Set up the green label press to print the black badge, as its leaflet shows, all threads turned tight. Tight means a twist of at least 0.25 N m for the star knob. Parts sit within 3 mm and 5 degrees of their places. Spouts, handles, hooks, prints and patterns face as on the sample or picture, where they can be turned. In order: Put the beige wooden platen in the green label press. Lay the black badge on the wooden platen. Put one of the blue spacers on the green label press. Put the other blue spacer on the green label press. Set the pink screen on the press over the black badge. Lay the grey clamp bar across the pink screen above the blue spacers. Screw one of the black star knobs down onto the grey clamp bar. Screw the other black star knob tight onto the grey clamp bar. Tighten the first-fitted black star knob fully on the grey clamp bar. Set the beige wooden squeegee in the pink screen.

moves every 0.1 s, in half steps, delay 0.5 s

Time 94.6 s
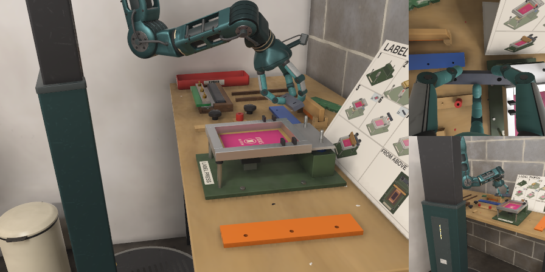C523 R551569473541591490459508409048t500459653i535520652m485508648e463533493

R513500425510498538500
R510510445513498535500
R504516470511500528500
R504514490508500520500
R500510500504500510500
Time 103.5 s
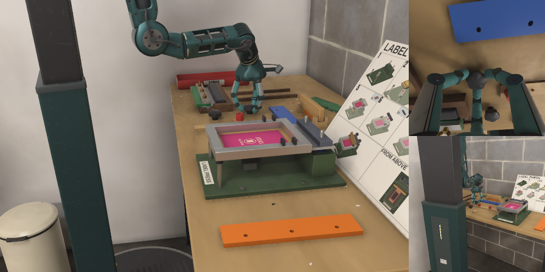C523 R533596536500600500451500413036t500473653i522513653m476514653e461533502

hold
R500488500
R500474497501502499500
R500454489507506487500
R500438477511510475500
R503434458511512466500
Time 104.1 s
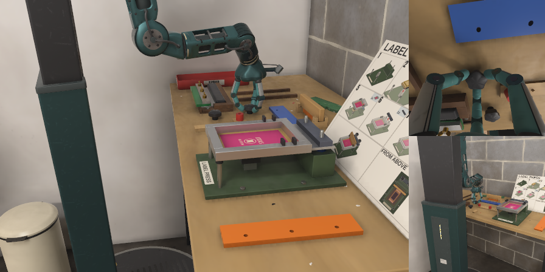C523 R533596536500600500451500413033t500474652i521512652m478513652e461533502

R507438436510514465500
R514446415506514466500
R518456402503514469500
R523466395497514475500
R523472393494516480500
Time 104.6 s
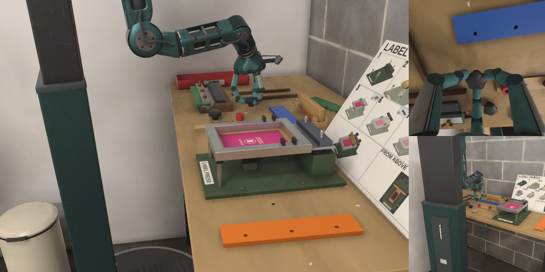C523 R533587534509599504448508415033t500474652i521512652m478513652e455534500

R523476390490516487500
R523480390489516492500
R523482390489516494500
R524482391490516496500
R524482391489516497500
